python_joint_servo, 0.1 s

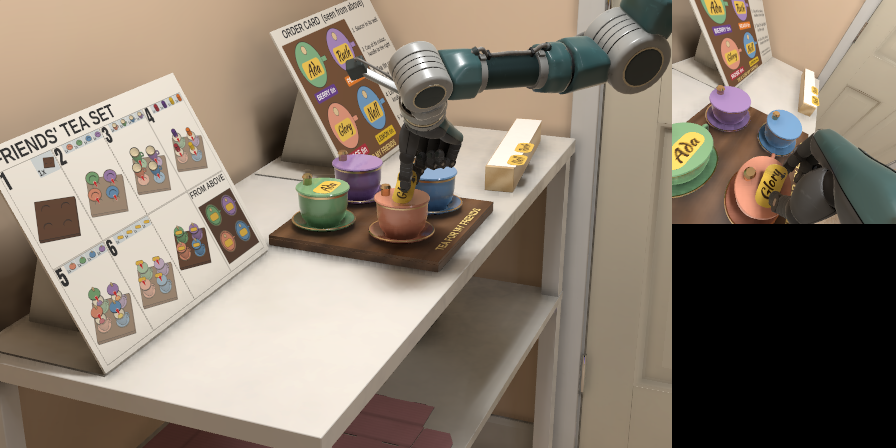R joints 22 5 -49 81 -16 -113 137, 479 -59 895, 23 -2 -97, -6 -100 1, 8, tips 15 30 124, 15 64 126, 7 43 74, -10 40 66, -21 39 59. Torso joints 894. Base. Camera -64 1401 1433, 39 -85 -36, -91 -41 -2
arm.servo_j([0.389, 0.084, -0.857, 1.418, -0.271, -1.971, 2.392])
arm.gripper.move(0.008)
arm.move_thumb(0.015, 0.030, 0.124)
arm.move_index(0.015, 0.064, 0.126)
arm.move_middle(0.007, 0.043, 0.074)
arm.move_ring(-0.010, 0.040, 0.066)
arm.move_little(-0.021, 0.039, 0.059)
torso.move(0.894)
base.move(0.000, 0.000, 0.000)

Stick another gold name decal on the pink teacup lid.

arm.servo_j([0.397, 0.071, -0.878, 1.383, -0.297, -1.979, 2.398])
arm.move_thumb(0.015, 0.031, 0.124)
arm.move_index(0.014, 0.064, 0.126)
arm.move_middle(0.007, 0.043, 0.075)
arm.move_ring(-0.010, 0.040, 0.065)
